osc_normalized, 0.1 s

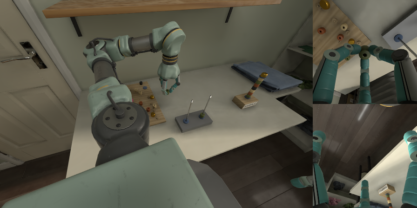R 451 -34 227, 0 0 -100, 0 100 0, 142, tips 0 -82 147, 71 41 147, -71 41 147. L 277 476 177, 0 0 -100, 96 -29 0, 17, tips 0 16 146, 15 -8 146, -14 -9 146. Base. Head 67 46. Camera 55 77 550, 27 64 -72, 92 -38 0

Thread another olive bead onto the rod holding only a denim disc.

[0.000, 0.000, 0.000, 0.000, 0.000, 0.000, -1.00, 0.000, 0.000, 0.000, 0.000, 0.000, 0.000, 0.000, 0.000, 0.000, 0.066, -0.103, 0.074, 0.003, 0.000, 0.033, 0.97, 0.000, 0.000, 0.000, 0.000, 0.000, 0.000, 0.000, 0.000, 0.000, 0.000, 0.000, 0.000, 0.000, 0.000]
